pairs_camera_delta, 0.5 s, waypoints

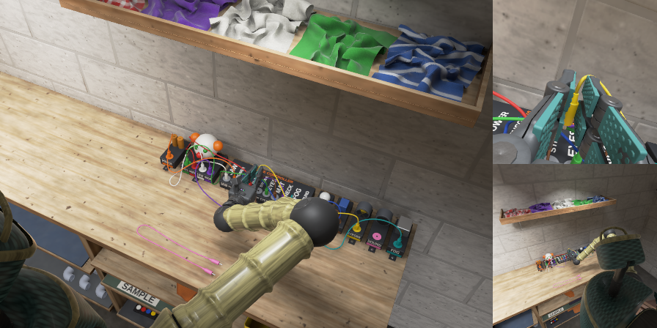R 37 32 1640, 44 -64 63, 90 31 -31, 11. Camera 2249, 0 -66 -75

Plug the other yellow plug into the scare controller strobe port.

position x=+3 y=+34 z=+46 rotation rx=+3.3 ry=+0.4 rz=-0.7 grip=-11
